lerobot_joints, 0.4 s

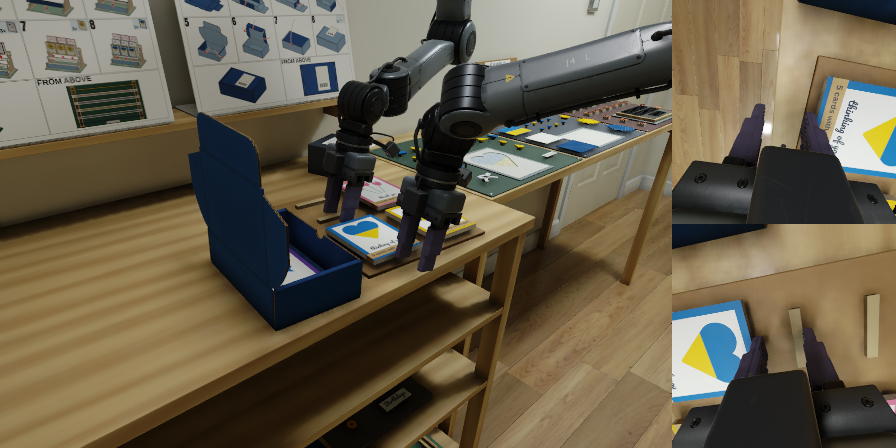R joints -15 5 -16 98 9 -70 10, 367 -180 31, 21 -1 -98, -4 -100 0, 42. L joints 38 17 -84 81 -53 -54 127, 377 29 31, 21 -1 -98, -5 -100 0, 42. Torso joints 689. Base. Camera 913 476 423, -57 -69 -44, -78 62 3
{"right_j1.pos": -14.8, "right_j2.pos": 5.2, "right_j3.pos": -16.2, "right_j4.pos": 97.5, "right_j5.pos": 9.3, "right_j6.pos": -70.1, "right_j7.pos": 10.4, "right_grip.pos": 44, "left_j1.pos": 38.2, "left_j2.pos": 17.4, "left_j3.pos": -84.1, "left_j4.pos": 81.0, "left_j5.pos": -52.5, "left_j6.pos": -53.7, "left_j7.pos": 127.4, "left_grip.pos": 44, "t1.pos": 688.7, "forward.pos": 0.0, "left.pos": 0.0, "turn_left.pos": 0.0}

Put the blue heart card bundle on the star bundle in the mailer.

{"right_j1.pos": -14.5, "right_j2.pos": 5.5, "right_j3.pos": -17.7, "right_j4.pos": 97.6, "right_j5.pos": 10.5, "right_j6.pos": -70.4, "right_j7.pos": 10.9, "right_grip.pos": 44, "left_j1.pos": 38.0, "left_j2.pos": 16.5, "left_j3.pos": -83.7, "left_j4.pos": 80.7, "left_j5.pos": -53.1, "left_j6.pos": -54.3, "left_j7.pos": 127.8, "left_grip.pos": 44, "t1.pos": 688.7, "forward.pos": 0.0, "left.pos": 0.0, "turn_left.pos": 0.0}
